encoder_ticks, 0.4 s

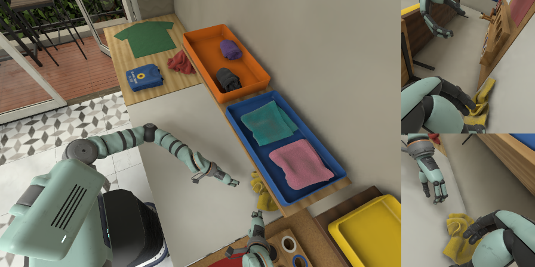R joints 71 73 -39 100 107 -67 14, 609 -222 944, 15 9 -98, 70 70 17, 44, tips 13 11 105, 18 67 105, 3 68 105. L joints 69 33 -50 95 41 -50 26, 639 -35 850, 54 -15 -83, -44 79 -43, 24, tips 13 -21 105, 18 -58 106, 3 -58 105. Torso joints 144. Base. Camera 405 -198 1696, 21 46 -86, 92 -39 1
2852,2875,1609,3187,3265,1286,2208,44,13,11,105,18,67,105,3,68,105,2832,2424,1482,3131,2518,1478,2345,24,13,-21,105,18,-58,106,3,-58,105,144,0,0,2048

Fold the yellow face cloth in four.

2840,2800,1592,3090,3229,1311,2136,44,13,11,105,18,67,105,3,67,105,2857,2321,1460,2959,2407,1602,2281,24,12,-21,104,18,-58,106,3,-58,105,144,0,0,2048
